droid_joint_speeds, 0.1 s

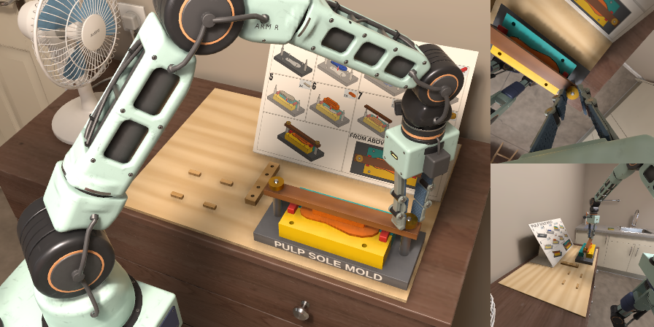R joints 37 34 -13 90 9 56 -102, 407 -384 138, 1 1 -100, 76 -65 0, 27. Torso joints 413. Base. Camera -317 -475 896, 65 36 -67, 42 -90 -8

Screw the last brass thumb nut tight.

[-0.28, 0.00, -0.41, 0.08, 0.29, -0.02, 1.74, 0.86, 0.000, 0.000, 0.000, 0.00]
